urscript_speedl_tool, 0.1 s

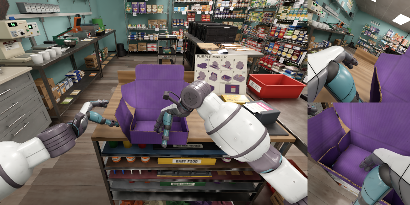R 31 465 491, -34 88 -33, -17 29 94, 119, tips 21 -14 152, 30 130 154, 6 131 154. L -198 399 562, 69 45 57, 53 22 -82, 119, tips 21 12 152, 30 -130 153, 6 -130 154. Base. Head 0 31. Camera 515, 0 52 85, 100 0 0

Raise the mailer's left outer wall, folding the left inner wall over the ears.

speedl(in_tool([0.000, 0.000, 0.000, 0.00, 0.00, 0.00]), a=5) # right
rq_move(0) # right
set_thumb([0.000, 0.000, 0.000]) # right
set_index([0.000, 0.000, 0.000]) # right
set_middle([0.000, 0.000, 0.000]) # right
speedl(in_tool([0.085, 0.027, 0.125, -0.54, 0.08, -0.14]), a=5) # left
rq_move(0) # left
set_thumb([0.000, 0.000, 0.000]) # left
set_index([0.000, 0.000, 0.000]) # left
set_middle([0.000, 0.000, 0.000]) # left
set_base([0.000, 0.000, 0.00])
set_head([0.00, 0.00])
